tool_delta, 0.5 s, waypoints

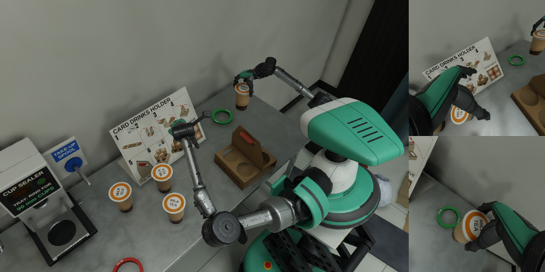R 205 1023 1181, -3 100 0, -70 -2 71, 82, tips 15 -1 125, 24 96 125, 6 94 126, -10 43 56, -22 41 51. L -52 935 797, 28 94 19, 54 0 -84, 96, tips 14 11 123, 26 -111 122, 4 -117 124, -13 -115 118, -31 -109 99. Base. Camera 1233, 1 76 65, 100 -1 0

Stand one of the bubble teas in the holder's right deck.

R579415477501500502486t501522501i499486501m500491499r500500500l500500500 L500501499500500500500t500500499i500499500m500500500r500500500l500499500 B500500500
